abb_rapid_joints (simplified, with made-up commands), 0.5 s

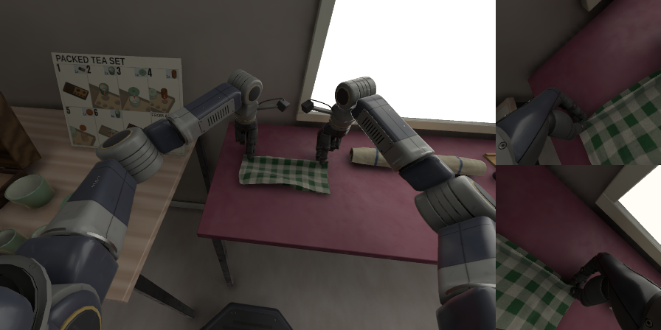R joints 23 76 -64 57 59 -95 26, 594 -174 801, -47 0 -88, 88 1 -47, 0, tips 15 35 125, 24 50 126, 6 51 124, -10 43 56, -22 42 51. L joints 9 81 -72 51 65 -91 39, 593 60 801, -47 0 -88, -88 -1 47, 0, tips 15 -36 125, 24 -51 126, 6 -52 126, -10 -43 57, -22 -42 52. Torso joints 425. Base. Camera 113 9 1285, 66 8 -75, 12 -99 0
T_ROB_R: MoveAbsJ [23.0,75.6,-63.6,57.0,58.9,-94.8,26.2], v10, fine, tool0;
T_ROB_R: g_MoveTo 0.5;
T_ROB_R: Set_thumb [14.8,35.4,124.7];
T_ROB_R: Set_index [23.8,50.4,125.8];
T_ROB_R: Set_middle [6.4,51.3,124.5];
T_ROB_R: Set_ring [-10.2,43.3,56.3];
T_ROB_R: Set_little [-21.8,41.7,51.3];
T_ROB_L: MoveAbsJ [9.4,80.7,-71.9,51.5,65.3,-90.9,39.4], v10, fine, tool0;
T_ROB_L: g_MoveTo 0.4;
T_ROB_L: Set_thumb [14.9,-36.0,125.1];
T_ROB_L: Set_index [24.0,-51.1,126.0];
T_ROB_L: Set_middle [6.4,-51.5,125.7];
T_ROB_L: Set_ring [-10.5,-43.1,56.8];
T_ROB_L: Set_little [-22.2,-41.6,51.6];
Set_torso [425.4];
Set_base [0.0,0.0,0.0];

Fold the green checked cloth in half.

T_ROB_R: MoveAbsJ [22.4,76.4,-63.3,55.6,59.1,-94.9,25.6], v20, fine, tool0;
T_ROB_R: g_MoveTo 49.6;
T_ROB_R: Set_thumb [14.8,15.4,124.7];
T_ROB_R: Set_index [23.6,82.0,124.8];
T_ROB_R: Set_middle [6.5,79.1,124.9];
T_ROB_R: Set_ring [-10.2,40.3,65.3];
T_ROB_R: Set_little [-21.2,39.4,59.6];
T_ROB_L: MoveAbsJ [9.1,81.2,-71.6,50.5,65.5,-91.2,38.8], v20, fine, tool0;
T_ROB_L: g_MoveTo 49.3;
T_ROB_L: Set_thumb [15.0,-15.3,124.0];
T_ROB_L: Set_index [23.0,-82.0,124.0];
T_ROB_L: Set_middle [6.4,-78.4,125.3];
T_ROB_L: Set_ring [-10.4,-41.2,64.1];
T_ROB_L: Set_little [-21.6,-39.8,58.1];
Set_base [0.0,-0.2,0.0];
